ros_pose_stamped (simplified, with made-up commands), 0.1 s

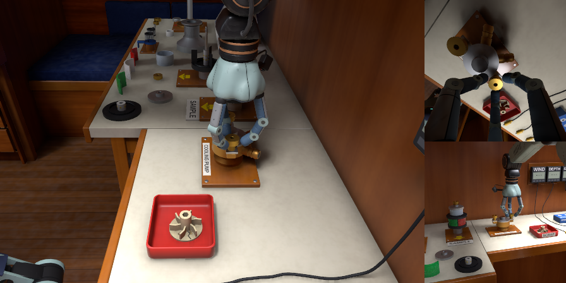R 583 -68 91, 0 0 -100, 15 -99 0, 30, tips 0 -23 146, 20 12 147, -20 11 146. Camera 436 -530 410, 19 80 -56, 98 -22 2
pose: {position: {x: 0.5831, y: -0.0681, z: 0.0915}, orientation: {x: 0.997, y: 0.075, z: -0.002, w: 0.000}}
gripper: {position: 0.0299}
thumb: {thumb_x: 0.0000, thumb_y: -0.0228, thumb_z: 0.1464}
index: {index_x: 0.0201, index_y: 0.0118, index_z: 0.1469}
middle: {middle_x: -0.0199, middle_y: 0.0112, middle_z: 0.1464}

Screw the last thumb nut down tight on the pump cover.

pose: {position: {x: 0.5831, y: -0.0683, z: 0.0908}, orientation: {x: 0.954, y: 0.298, z: -0.003, w: -0.001}}
gripper: {position: 0.0302}
thumb: {thumb_x: 0.0000, thumb_y: -0.0238, thumb_z: 0.1464}
index: {index_x: 0.0197, index_y: 0.0119, index_z: 0.1469}
middle: {middle_x: -0.0201, middle_y: 0.0105, middle_z: 0.1464}
